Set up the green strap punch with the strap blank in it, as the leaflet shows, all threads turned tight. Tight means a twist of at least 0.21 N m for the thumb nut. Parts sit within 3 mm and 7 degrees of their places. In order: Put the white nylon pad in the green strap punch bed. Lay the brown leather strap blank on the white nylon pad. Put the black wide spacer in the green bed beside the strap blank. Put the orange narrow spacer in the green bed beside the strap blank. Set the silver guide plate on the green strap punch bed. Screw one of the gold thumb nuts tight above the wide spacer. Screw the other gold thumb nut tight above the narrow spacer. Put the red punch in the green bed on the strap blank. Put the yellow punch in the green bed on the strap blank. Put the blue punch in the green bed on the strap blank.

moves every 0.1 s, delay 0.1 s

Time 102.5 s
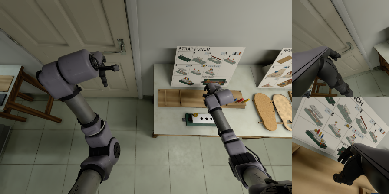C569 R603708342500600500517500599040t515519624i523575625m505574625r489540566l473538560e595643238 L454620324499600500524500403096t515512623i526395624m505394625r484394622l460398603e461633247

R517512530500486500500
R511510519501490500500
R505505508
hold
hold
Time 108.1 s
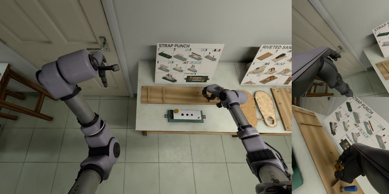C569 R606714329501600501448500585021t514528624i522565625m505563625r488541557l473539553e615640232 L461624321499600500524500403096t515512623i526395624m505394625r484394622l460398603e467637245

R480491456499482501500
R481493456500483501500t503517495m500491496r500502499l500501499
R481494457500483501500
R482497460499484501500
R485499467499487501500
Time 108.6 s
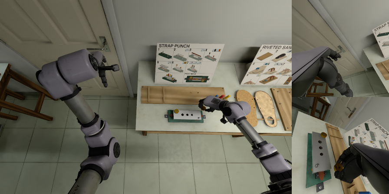C569 R595709304500600501422500563021t515528624i522565625m505562625r488543556l472540551e628631215 L461624321499600500524500403096t515512623i526395624m505394625r484394622l460398603e467637245

R488502475500489501500
R492504481500492501500
R496504491t501512497i499494498m500495498
R499502497499499500500
hold
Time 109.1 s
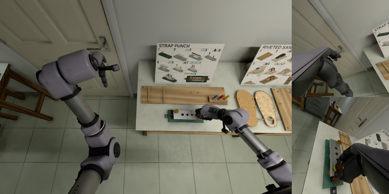C569 R591711294499600501414499552021t515527624i522565625m505562625r488543556l472540551e629629211 L461624321499600500524500403096t515512623i526395624m505394625r484394622l460398603e467637245

hold
hold
R500501501
R500502502
R499502501
R499502501
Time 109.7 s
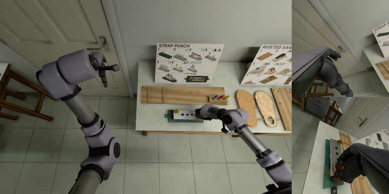C569 R591711294500600500414500552021t515527624i522565625m505563625r488543556l472540551e628630211 L461624321499600500524500403096t515512623i526395624m505394625r484394622l460398603e467637245

R500502500
R500502500
R500503500
R500505501
R500506500
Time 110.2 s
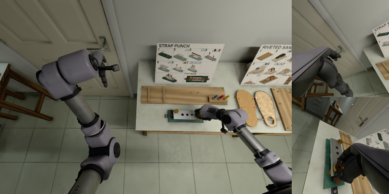C569 R591713294500600500414500551021t515527624i522565625m505563625r488543556l472540551e626632211 L461624321499600500524500403096t515512623i526395624m505394625r484394622l460398603e467637245

R500506500
hold
R500500500t501513497i499493499m500494498
Rt502516496i499492498m500493498
hold
Rt502517495i499490497m500492497
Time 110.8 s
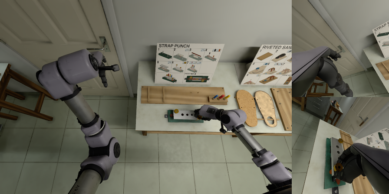C569 R590714294500600500414500552021t515527624i522565625m505562625r488543556l472540551e626633211 L461624321499600500524500403096t515512623i526395624m505394625r484394622l460398603e467637245

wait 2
Rt501516496i499491498
Rt501508498i500496499m500496499
R499500501t500499500i500500499m500500501
R497501502i500501500m500501500
R495501503i500501500
R493500505t500500499i500501500m500502499
R490500505t500501500i500502500m500502500
R485500500t500499499i501506500m500506500r500499501l500500501
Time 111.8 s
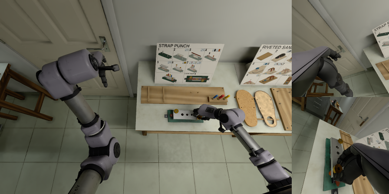C569 R589714296500600500414500552032t515518625i522566625m505564625r488543556l472540551e623635212 L461624321499600500524500403096t515512623i526395624m505394625r484394622l460398603e467637245

R481500495t501499500i501509501m500511501r500498505l500499504
R478500498t502502499i501508500m500511500r500497506l501498505
R479500507t503506499i500505500m500507500r500498507l501498506
R487499517t501508499i500502500r500499505
R497499523t499510499r500500504l500500503
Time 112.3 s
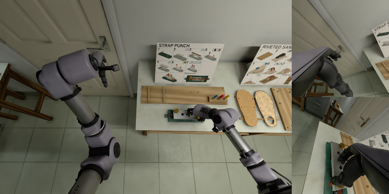C569 R581714295500600499414500552050t518511624i523576625m505576625r489540563l473538557e617639210 L461624321499600500524500403096t515512623i526395624m505394625r484394622l460398603e467637245

R509499522t495509499
R517499518t494503500l500500501
R522500504t493498501
R519501493t495494501
R511501484t496494501
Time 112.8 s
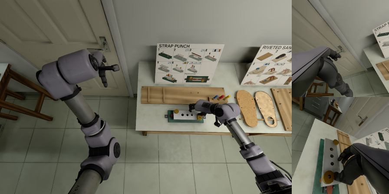C569 R586714302500600500414500552037t514524623i523576625m505576625r489540566l473538559e617640216 L461624321499600500524500403096t515512623i526395624m505394625r484394622l460398603e467637244

R502501479t499492501
R492502479t502492501
R484502483t506495501
R479501495t508500501
R480500506t507505501
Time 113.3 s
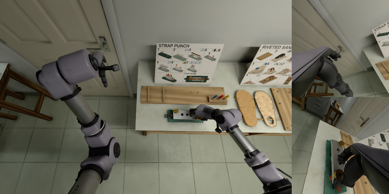C569 R583715294500600500414500551054t513507624i523576625m505576625r489540566l473538559e619638210 L461624321499600500524500403096t515512623i526395624m505394625r484394622l460398603e467637245

R487499516t505509500
R496499522t501512500
R508499522t497513499
R516499519t494512500
R522499510t491504500
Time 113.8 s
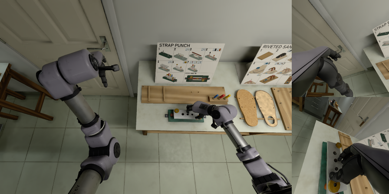C569 R581714301499600499415500553038t525523624i523576625m505576625r489540566l473538559e615641214 L460624321499600500524500403096t515512623i526395624m505394625r484394622l460398603e468637245

R521501495t491495501
R512502483t491492500
R504502477t494488501
R494502478t499487501
R485502482t503489501
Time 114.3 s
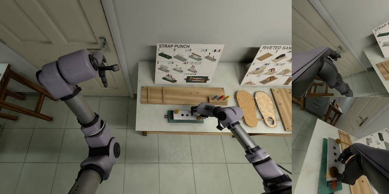C569 R587714297500600500414500551045t505516623i523576625m505576625r489540566l473538559e621636212 L461624321499600500524500403096t515512623i526395624m505394625r484394622l460398603e467637244

R478502493t506496501
R479500505t509503501
R486499516t510509501
R494500522t507516501
R505500523t501520500
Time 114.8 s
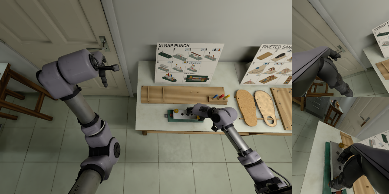C569 R581715298500600499415501552060t524501624i523576625m505576625r489540566l473538559e615641213 L460624321499600500524500403096t515512623i526395624m505394625r484394622l460398603e467637245

R514499520t494522499
R520498512t487520499
R521497505t481518499
R515497497t478514499
R508498493t476508499
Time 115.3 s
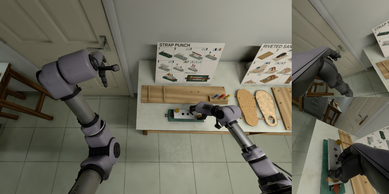C569 R586715297499600498416500554036t532525623i523576625m505576625r489540566l473538559e620638214 L460624321499600500524500403096t515512623i526395624m505394625r484394622l460398603e468637245

R499498492t475502499
R491498495t478497499
R486498504t482495499
R485498512t486495499
R491497521t489497499
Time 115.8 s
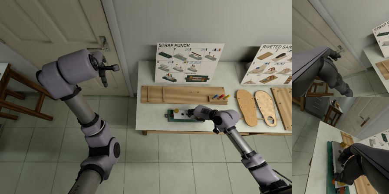C569 R582715294499600499415500552041t513521624i523576625m505576625r489540566l473538559e618639209 L460624321499600500524500403096t515512623i526395624m505394625r484394622l460398603e467637245

R499497526t490499499
R511498526
R519500516t494493500
R519501502t506497501
R516500494t510499501
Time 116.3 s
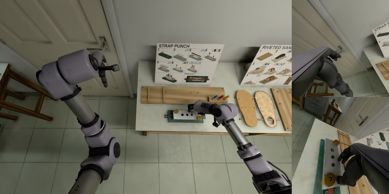C569 R584715302500600500414500552043t504518623i523576625m505576625r489540566l473538559e615641216 L461624321499600500524500403096t515512623i526395624m505394625r484394622l460398603e467637245

R511500488t509500501
R505500485t505500501
R499500487t504500501
R497501490
Rt505502500
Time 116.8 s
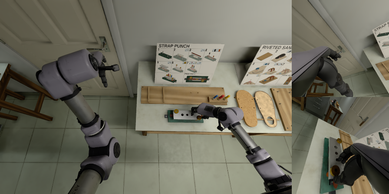C569 R588715297500600500414500551047t513514625i523576625m505576625r489540566l473538559e622636212 L461624321499600500524500403096t515512623i526395624m505394625r484394622l460398603e467637245

Rt505504500
R498500499
Rt504506499
hold
Rt503507499
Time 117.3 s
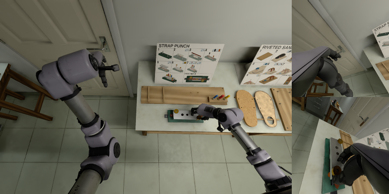C569 R588715296500600500414500551047t515515624i523576625m505576625r489540566l473538559e622636212 L461624321499600500524500403096t515512623i526395624m505394625r484394622l460398603e467637245

hold
R497500500t502507500
R491500496t502508500
R483500492
R478501496t502509499
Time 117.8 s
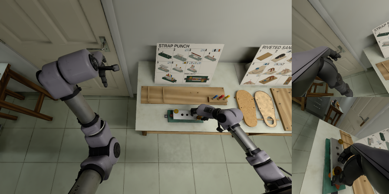C569 R587715295500600500414500551048t515513625i523576625m505576625r489540566l473538559e621636212 L461624321499600500524500403096t515512623i526395624m505394625r484394622l460398603e467637245

R478500506t502511499
R486499516t500510499
R496499521
R507500519t498500500
R514500515t497496500
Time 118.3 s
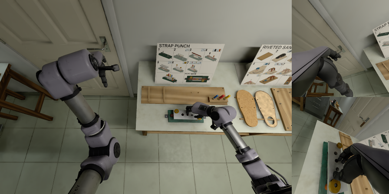C569 R581715301500600500414500552036t517525624i523576625m505576625r489540566l473538559e614642214 L461624321499600500524500403096t515512623i526395624m505394625r484394622l460398603e468637245

R518500505t497493500
R519501495t497491501
R513501485t499491501
R505501478t500490501
R493502478t502491501
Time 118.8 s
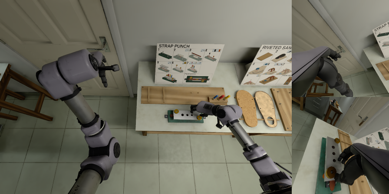C569 R588715300500600500414500551042t511519624i523576625m505576625r489540566l473538559e620638215 L461624321499600500524500403096t515512623i526395624m505394625r484394622l460398603e467637244

R484502482t505496501
R479501494t506501500
R479500504t505505500
R486500514t503508500
R494499521t501511500
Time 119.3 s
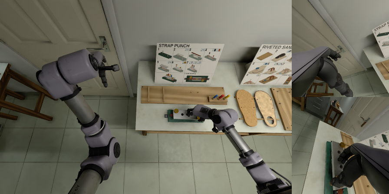C569 R581716295500600500414500552054t518507625i523576625m505576625r489540566l473538559e617640210 L461624321499600500524500403096t515512623i526395624m505394625r484394622l460398603e467637245

R505499522t497512500
R514498520t492511499
R522499510t489504499
R522501496t492497500
R512501484t495495500
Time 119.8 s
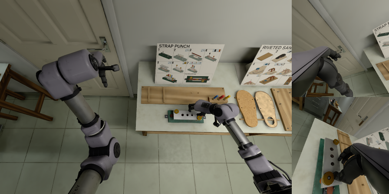C569 R586715303500600500414500552036t515525623i523576625m505576625r489540566l473538559e616641216 L461624321499600500524500403096t515512623i526395624m505394625r484394622l460398603e467637244

R504500479t498492501
R503496480t501491501
R505490485t505494501
R506493491t506498501
R506501495t504500500
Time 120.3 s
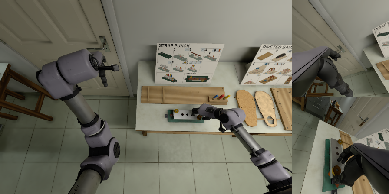C569 R590712295500600500414500551046t513515624i523576625m505576625r489540566l473538559e626632211 L461624321499600500524500403096t515512623i526395624m505394625r484394622l460398603e467637245

R504508497t502502500
R501509498
R500505500
R500502500
hold
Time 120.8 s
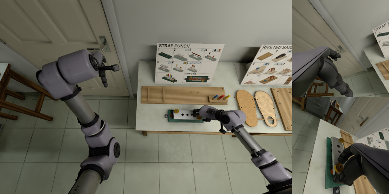C569 R591716294500600500414500552044t515517624i523576625m505576625r489540566l473538559e625633211 L461624321499600500524500403096t515512623i526395624m505394625r484394622l460398603e467637245

hold
Rt500501500i500499500m500499500
Rt500504500i500496500m500496500
Rt500505500i500495500m500495500
Ri500496500m500495500
Rt500504500i500496500m500495500
Rt500504500i500496500m500495500
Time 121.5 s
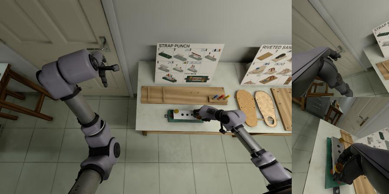C569 R591715294500600500414500552033t515522624i523571625m505570625r489540566l473538559e625633211 L461624321499600500524500403096t515512623i526395624m505394625r484394622l460398603e467637245

Rt500504500i500496500m500495500
Rt500504500i500496500m500495500
Rt500504500i500496500m500495500
Rt500504500i500498500m500501500
Rt500510498i500496499m500495498
Rt502523492i499489496m500488495r500500497l500500498
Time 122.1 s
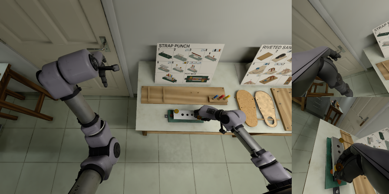C569 R591715294500600500414500552024t515527625i522566626m505566626r489540566l473538559e625633211 L461624321499600500524500403096t515512623i526395624m505394625r484394622l460398603e467637245

Rt503529488i499485495m500484493
R500500500500505500500t503524491i499487496m500487494r500500497l500500497
R500499500500512500500t503525491i499486496m500486494r500500497
R500499500500519500500m500487495l500500498
R500499500500522500500t503526490i499485495m500486494r500500497l500500498
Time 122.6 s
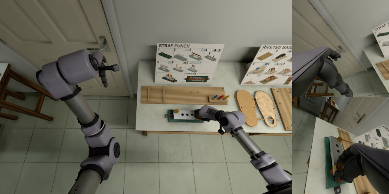C569 R591716294500600500420500561021t515529624i522566625m505564625r489540561l473538556e624634209 L461624321499600500524500403096t515512623i526395624m505394625r484394622l460398603e467637245

R500499500500523500500t504530488i499483494m500484493r500501497l500500498
R500499500500522500500t505533486i498481494m500482492l500501498
R500499500500522500500t506535484i498481493r500501497l500501498
R500499500500522499500r500501498l500501498
R500499500500522499500l500501498
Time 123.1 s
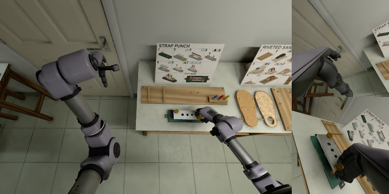C569 R591715294499600499451500587020t514529624i522565625m505564625r488542557l473539553e619637201 L461624321499600500524500403096t515512623i526395624m505394625r484394622l460398603e467637245

R499499500500522499500
R499499500500522500500
R499499500501522500500
R500500500500522499500
R499500500500522499500
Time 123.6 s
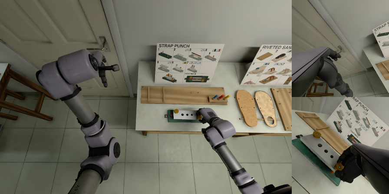C569 R590716294499600500492500600020t514530624i522565625m505564625r488542556l472539551e605643193 L461624321499600500524500403096t515512623i526395624m505394625r484394622l460398603e467637245

R499499500500522500500
R499499500500522500500
R499499500500522500500
R499499500500522500500
R499500500500522499500
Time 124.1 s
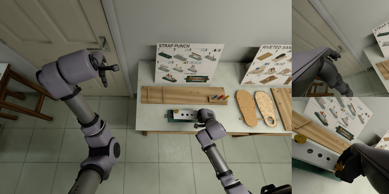C569 R590715294499600501527500596020t513530624i522565625m505564625r488542556l472539551e596647192 L461624321499600500524500403096t515512623i526395624m505394625r484394622l460398603e467637245

R499500500499522499500t508534485m500481491r500501499l500501500
R500499500499522500500
R500499500499522500500
R499500500500522500500
R499500501500522500500
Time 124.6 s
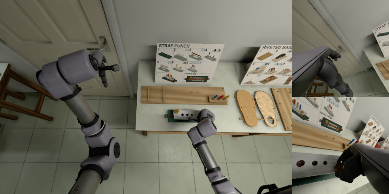C569 R590716294500600501564500577020t513529624i522565625m505564625r488543555l472540551e584652195 L461624321499600500524500403096t515512623i526395624m505394625r484394622l460398603e467637245

R499499500499523500500t509535484
R499499500499522500500
R500499500499522500500
R500499500499522500500
R499499501499518500500
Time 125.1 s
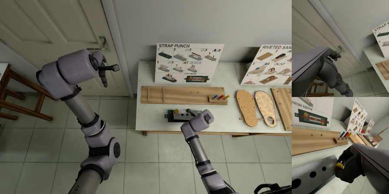C569 R590715294500600501587500550020t512530624i522565625m505564625r488543555l472540551e577654200 L461624321499600500524500403096t515512623i526395624m505394625r484394622l460398603e467637245

R499499501500513500500t511535484
R500499500500509500500
R500500500500498500500
Rt513535484
hold
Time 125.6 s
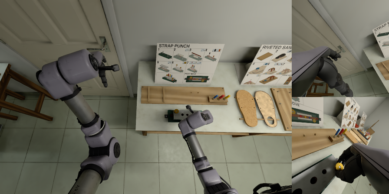C569 R591716294500600501592500540020t513529624i522565625m505563625r488543555l472540551e575655203 L461624321499600500524500403096t515512623i526395624m505394625r484394622l460398603e467637245

hold
hold
R499499501499507500500
R499499502499514500500
R499499502499518500500
R499499502500518500500
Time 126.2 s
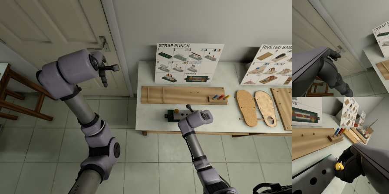C569 R590716294500600500595500533020t513529624i522564625m505563625r488543555l472540551e573655205 L461624321499600500524500403096t515512623i526395624m505394625r484394622l460398603e467637245

R499499502500512500500t513536483i498481493
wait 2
Rt511527490i499486496m500486494
Rt504510498i499495499m500495498
Rt500499500i500501500m500501500
hold
